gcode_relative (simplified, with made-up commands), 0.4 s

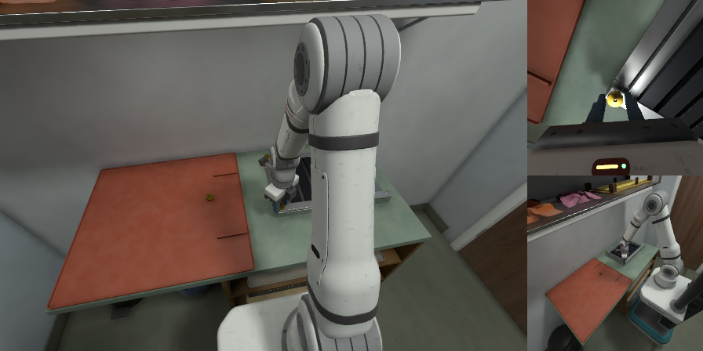R 454 -10 871, 0 0 -100, 58 -81 0, 34. Base. Camera 2 135 1519, 67 -13 -73, -19 -98 0

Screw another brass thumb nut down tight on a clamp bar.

G91 G1 X0.0 Y0.0 Z-0.6 A-0.1 B0.0 C44.8 S34.1
